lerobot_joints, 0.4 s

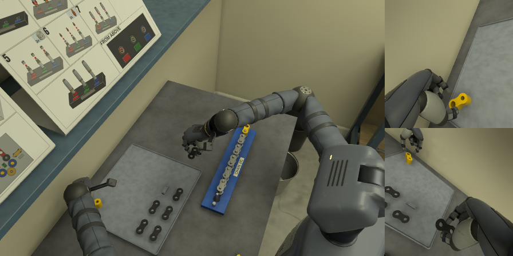R joints 92 44 -85 112 63 -74 58, 550 -120 165, 0 0 -100, 97 24 0, 7, tips 15 32 124, 15 63 125, 6 45 62, -10 42 56, -22 42 51. L joints 85 29 -90 50 93 -49 -8, 748 218 72, -1 0 -100, -89 46 1, 18, tips 15 -24 124, 15 -70 125, 7 -43 74, -10 -41 66, -21 -39 59. Torso joints 678. Base. Camera 121 435 1056, 42 -53 -74, -78 -62 1
{"right_j1.pos": 92.0, "right_j2.pos": 43.9, "right_j3.pos": -84.8, "right_j4.pos": 112.4, "right_j5.pos": 63.3, "right_j6.pos": -74.3, "right_j7.pos": 57.6, "right_grip.pos": 8, "right_thumb_x.pos": 15.2, "right_thumb_y.pos": 31.6, "right_thumb_z.pos": 123.7, "right_index_x.pos": 15.3, "right_index_y.pos": 62.7, "right_index_z.pos": 125.0, "right_middle_x.pos": 6.1, "right_middle_y.pos": 45.0, "right_middle_z.pos": 62.2, "right_ring_x.pos": -10.3, "right_ring_y.pos": 41.8, "right_ring_z.pos": 55.9, "right_little_x.pos": -22.0, "right_little_y.pos": 41.9, "right_little_z.pos": 50.6, "left_j1.pos": 85.1, "left_j2.pos": 29.4, "left_j3.pos": -89.8, "left_j4.pos": 50.1, "left_j5.pos": 93.0, "left_j6.pos": -49.2, "left_j7.pos": -8.3, "left_grip.pos": 19, "left_thumb_x.pos": 14.8, "left_thumb_y.pos": -23.6, "left_thumb_z.pos": 124.0, "left_index_x.pos": 15.4, "left_index_y.pos": -70.0, "left_index_z.pos": 125.2, "left_middle_x.pos": 6.6, "left_middle_y.pos": -43.4, "left_middle_z.pos": 73.7, "left_ring_x.pos": -9.9, "left_ring_y.pos": -40.6, "left_ring_z.pos": 66.1, "left_little_x.pos": -21.4, "left_little_y.pos": -39.1, "left_little_z.pos": 59.5, "t1.pos": 678.1, "forward.pos": 0.0, "left.pos": 0.0, "turn_left.pos": 0.0}

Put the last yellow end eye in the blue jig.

{"right_j1.pos": 92.1, "right_j2.pos": 43.9, "right_j3.pos": -84.9, "right_j4.pos": 112.3, "right_j5.pos": 63.4, "right_j6.pos": -74.3, "right_j7.pos": 57.5, "right_grip.pos": 0, "right_thumb_x.pos": 15.9, "right_thumb_y.pos": 39.7, "right_thumb_z.pos": 121.3, "right_index_x.pos": 16.3, "right_index_y.pos": 54.0, "right_index_z.pos": 122.5, "right_middle_x.pos": 6.0, "right_middle_y.pos": 45.1, "right_middle_z.pos": 62.2, "right_ring_x.pos": -10.5, "right_ring_y.pos": 42.0, "right_ring_z.pos": 55.8, "right_little_x.pos": -21.6, "right_little_y.pos": 41.9, "right_little_z.pos": 50.4, "left_j1.pos": 84.8, "left_j2.pos": 29.7, "left_j3.pos": -90.4, "left_j4.pos": 50.7, "left_j5.pos": 93.1, "left_j6.pos": -48.0, "left_j7.pos": -8.0, "left_grip.pos": 19, "left_thumb_x.pos": 14.7, "left_thumb_y.pos": -24.3, "left_thumb_z.pos": 124.0, "left_index_x.pos": 14.5, "left_index_y.pos": -69.9, "left_index_z.pos": 125.2, "left_middle_x.pos": 6.6, "left_middle_y.pos": -43.6, "left_middle_z.pos": 73.2, "left_ring_x.pos": -10.0, "left_ring_y.pos": -40.6, "left_ring_z.pos": 65.8, "left_little_x.pos": -21.0, "left_little_y.pos": -39.1, "left_little_z.pos": 59.5, "t1.pos": 677.4, "forward.pos": 0.0, "left.pos": 0.0, "turn_left.pos": 0.0}
